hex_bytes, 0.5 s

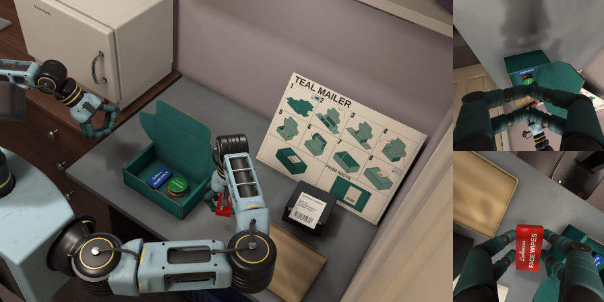R 89 1030 738, 1 100 0, -100 1 9, 34, tips 19 -23 131, 19 27 131, -19 25 131, -19 -26 131. L -236 971 920, 63 77 -9, 53 -34 78, 0, tips 19 6 108, 19 -7 109, -19 -7 109, -19 6 108. Base. Camera 1139, 7 74 67, 100 -9 0

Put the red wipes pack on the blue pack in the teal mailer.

5A1D1E7E680180CB22D238008008008008008008008008008008008008048007FE800800800FFF800800800800800800800800800800800800800800800
